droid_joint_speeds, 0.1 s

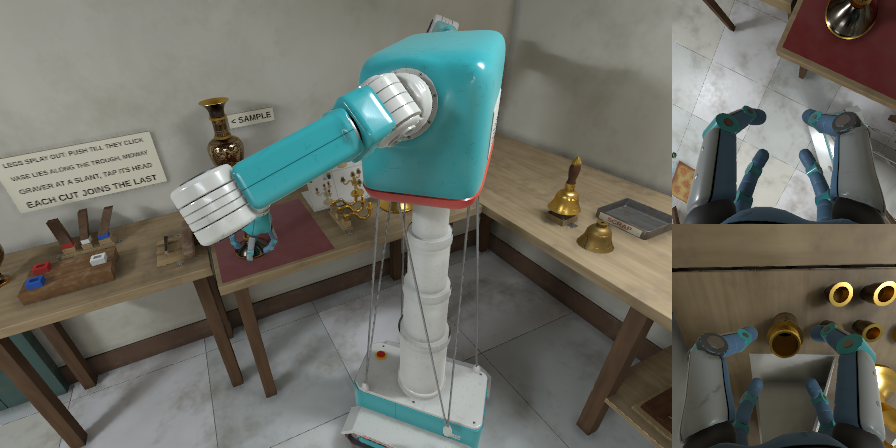R joints 55 94 -118 88 116 -26 -104, 237 -645 119, 0 -1 -100, -1 100 -1, 77, tips 0 -45 123, 46 0 123, 0 45 123, -45 0 123. L joints 49 68 -74 126 -135 69 14, 394 282 204, 34 -1 -94, 42 -90 16, 56, tips 0 35 123, 34 0 123, 0 -34 123, -34 0 123. Torso joints 595. Base. Camera -161 879 735, 39 -75 -53, -91 -41 -9

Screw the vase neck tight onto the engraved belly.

[-0.25, -0.21, 0.09, -0.22, 0.20, 0.13, -0.16, 0.44, 0.000, 0.049, 0.010, -0.049, 0.000, -0.001, 0.000, -0.045, 0.010, 0.049, 0.000, -0.001, 0.01, -0.01, 0.00, -0.01, 0.01, 0.01, 0.00, 0.56, 0.000, 0.000, 0.000, 0.000, 0.000, 0.000, 0.000, 0.000, 0.000, 0.000, 0.000, 0.000, 0.000, 0.000, 0.000, 0.00]
